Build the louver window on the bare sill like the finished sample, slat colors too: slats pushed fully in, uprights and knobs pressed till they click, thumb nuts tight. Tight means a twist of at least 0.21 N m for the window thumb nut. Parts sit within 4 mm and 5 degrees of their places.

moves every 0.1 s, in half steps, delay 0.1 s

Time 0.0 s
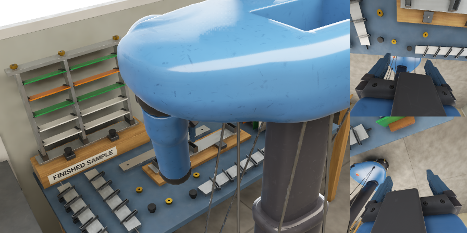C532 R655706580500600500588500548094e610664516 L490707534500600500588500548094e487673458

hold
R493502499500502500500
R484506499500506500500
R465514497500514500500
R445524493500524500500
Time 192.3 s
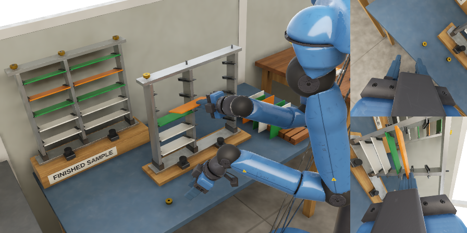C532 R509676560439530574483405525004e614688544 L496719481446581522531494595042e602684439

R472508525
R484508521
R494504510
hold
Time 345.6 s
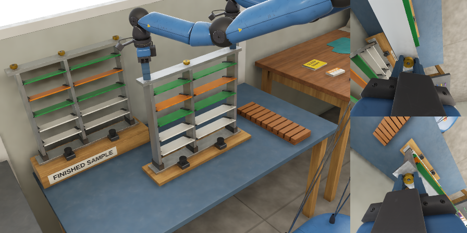C532 R553648634500600500500500400028e623602597 L461648569500600500502500400028e533596534

R500498500500436500500 L499498498500436500500
R500498500500402500500 L500498500500402500500
R502500499500394500500 L502500499500394500500
R502500499500394500500 L502500499500394500500
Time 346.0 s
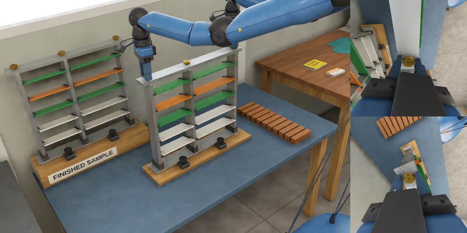C532 R553648634500600500535500406037e623601597 L461648569500600500537500407037e532596534

R502500499500394500500 L502500499499394498500
R502500499500394500500 L500500500499394498500
R502500499500396500500 L500498500500396500500
R500500500500396500500 L502500499500396500500
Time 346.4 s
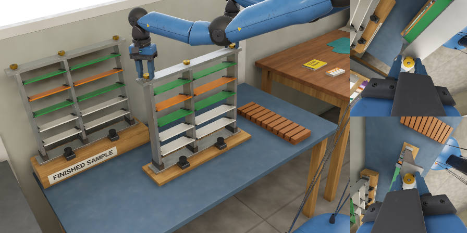C532 R553648634500600500596500471037e623602597 L461648569500600500596500473037e532595534

R500498500500394500500 L502500499500394500500
R500498500500394500500 L500498500500394500500
R502500499500396500500 L500498500500394500500
R502500499500396500500 L500498500500396500500
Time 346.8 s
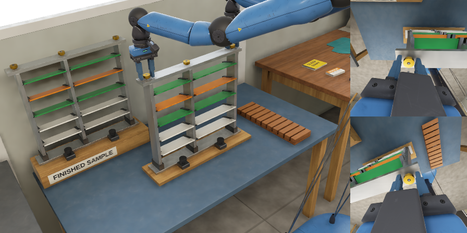C532 R553648634500600500587500549037e623601597 L461648569500600500586500551037e532596534

R502498499500394500500 L502500499500396500500
R500498500500394500500 L502500499500394500500
R500500500500396500500 L502500499500394500500
R500500500500396500500 L500498500500396500500
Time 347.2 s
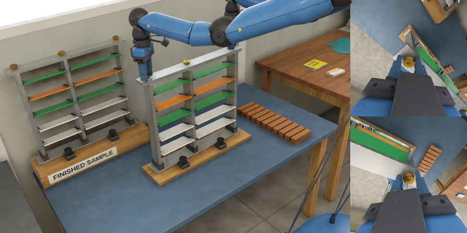C532 R553648634500600500524500597037e623601597 L461648569500600500522500598037e532596534

R500498500500394500500 L500498500500396500500
R502498499500394500500 L500498500500394500500
R502500499500396500500 L500500500500394500500
R502500499500396500500 L500498500500396500500
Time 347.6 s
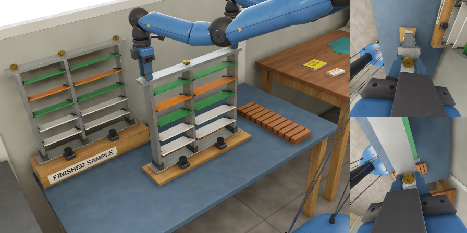C532 R553648634500600500446500584037e623601597 L461648569500600500444500583037e532596534

R499498498500394500500 L502498499500396500500
R499500498500394500500 L502500499500394500500
R500500500501394502500 L502500499500394500500
R502500499501394502500 L500498500500394500500
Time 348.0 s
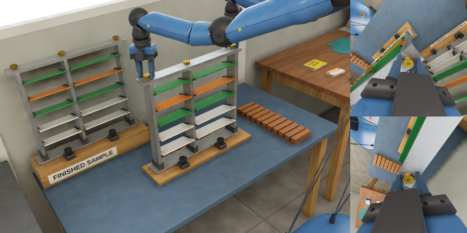C532 R553648634501600500404501529037e623601597 L461648569500600500404500527037e532596534

R502498499500396500484 L500498500500396500484
R500498500500396500500 L500498500500396500500
R500498500500402500500 L502500499500402500500
R500500500500440500500 L502500499500440500500
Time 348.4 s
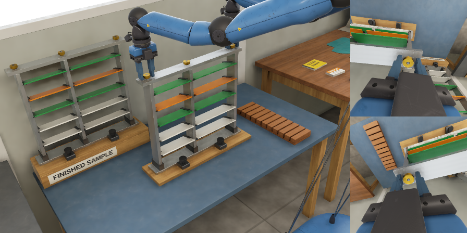C532 R553648634500600500418500443037e623601597 L461648569500600500419500441037e532595534

R500500500500480500500 L500500500500480500500
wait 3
R500500500500500500504
hold
hold
R500500500500546500500 L500498500500544500500
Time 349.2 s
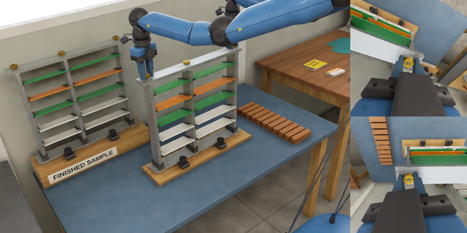C532 R553648634500600500430500429028e623601597 L461648569500600500431501428028e532596534

R500500500500590500500 L500498500500590500500
R500500500500604500500 L500498500500604500500
R500500500500606500500 L500498500500606500500
R500500500500604500500 L500498500500606500500
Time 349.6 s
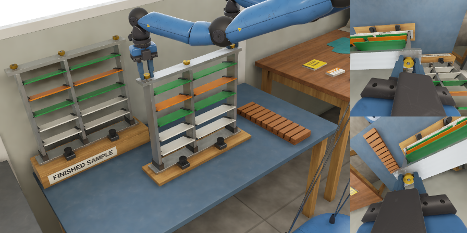C532 R553648634500600500403500476028e623601597 L461648569501600500404501474028e532595534

R500500500500604500500 L500498500500604500500
R500500500500606500500 L500498500500604500500
R500500500500606500500 L500498500500606500500
R500500500500606500500 L500498500500606500500
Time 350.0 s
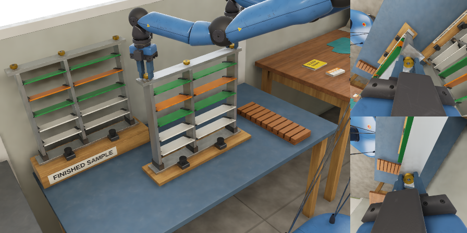C532 R553648634500600500416500554028e623601597 L461648569500600500414500551028e532595534

R500500500500606500500 L500498500502606499500
R500500500500604500500 L500498500502606499500
R500500500500604500500 L500498500500606500500
R500500500500606500500 L500498500500604500500
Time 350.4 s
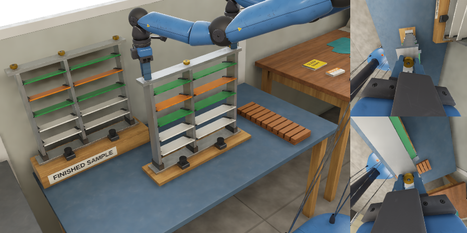C532 R553648634500600500481500598028e623602597 L461649569500600500479500598028e532595534

R500500500500606500500 L500498500500604500500
R500500500500606500500 L500498500500606500500
R500500500500604500500 L500498500502606499500
R500500500500604500500 L499498498502606499500
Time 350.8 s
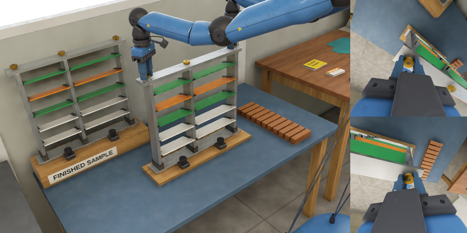C532 R553648634500600500558500581028e623602597 L461649569500600500556500583028e532595534

R500500500500606500500 L499498498500604500500
R500500500500606500500 L499500498500604500500
R500500500500606500500 L499500498500606500500
R500500500500606500500 L499500498500606500500
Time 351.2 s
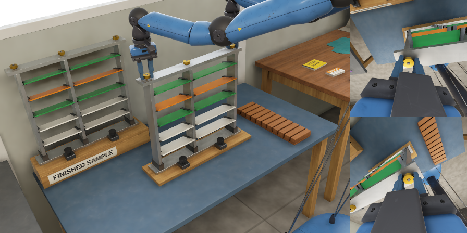C532 R553649634500600500597500524028e623602597 L461649569500600500596500526028e532595534

R500500500500604500500 L499500498500604500500
R500500500500604500500 L499500498500604500500
R500500500500606500500 L499500498500606500500
R500500500500606500500 L499500498500606500500
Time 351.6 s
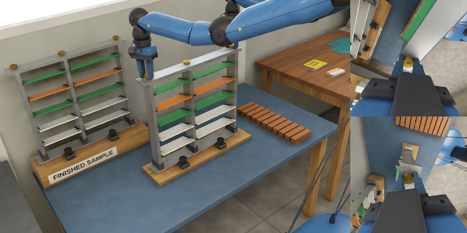C532 R553649634500600500579500438028e623602597 L461649569500600500580500440028e532595534

R500500500500606500500 L499498498500606500500
R500500500500606500500 L499498498500606500500
R500500500500590500510 L499498498500590500510
R500500500500516500509 L499498498500516500509
